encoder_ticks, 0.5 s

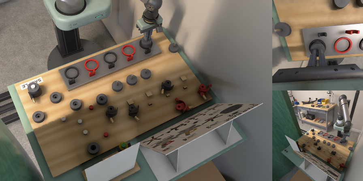R joints -8 24 24 110 -13 49 40, 455 224 877, 0 0 -100, 0 -100 0, 6. Torso joints 422. Camera 1214 -358 1988, -41 30 -86, 49 87 7
1951,2318,2325,3295,1902,2611,2498,6,422

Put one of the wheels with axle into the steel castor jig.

1947,2324,2323,3300,1899,2601,2503,0,422
